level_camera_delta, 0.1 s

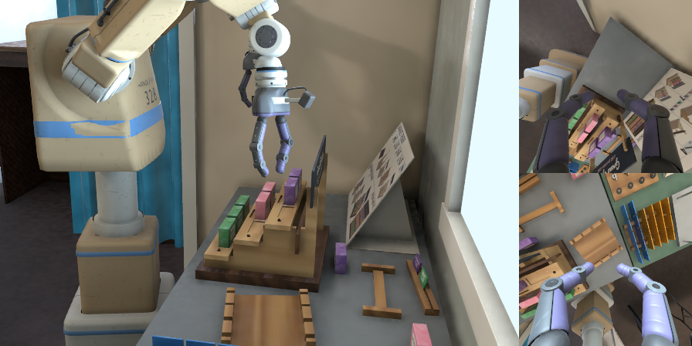R 30 304 990, 4 98 -18, -59 -12 -80, 34, tips 0 -26 146, 0 25 146. L -2 301 1641, -1 100 3, 91 0 42, 34, tips 0 26 146, 0 -25 147. Base. Camera 638, 1 30 95, 100 -2 0

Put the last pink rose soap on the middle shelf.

R500500501500500500501t500500500i500501500 L500500501500500500499i500500500 B507501566
